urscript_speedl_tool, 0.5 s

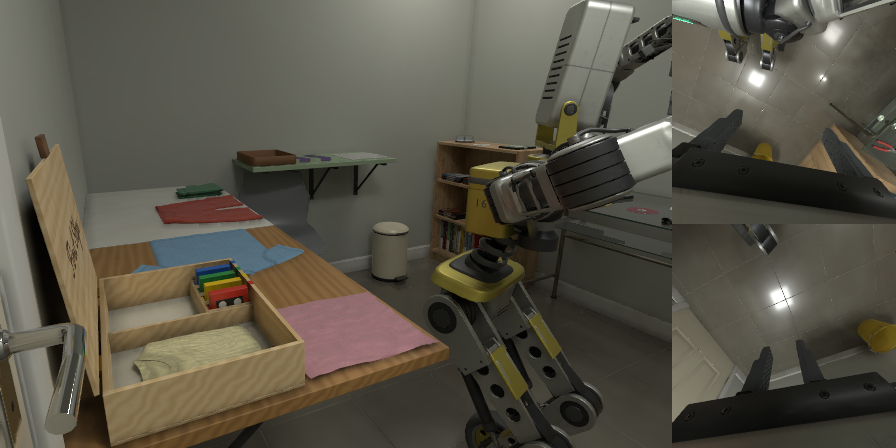R 601 204 598, 2 100 -8, 95 0 31, 33. L 808 15 1070, 0 100 0, 70 0 72, 110. Base. Camera 423, 0 27 96, 100 -1 0

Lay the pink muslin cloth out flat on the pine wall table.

speedl(in_tool([0.000, -0.002, 0.000, 0.00, 0.00, 0.00]), a=5) # right
rq_move(178) # right
speedl(in_tool([-0.001, -0.001, 0.000, 0.00, 0.00, 0.00]), a=5) # left
rq_move(0) # left
set_base([0.012, 0.000, -0.306])
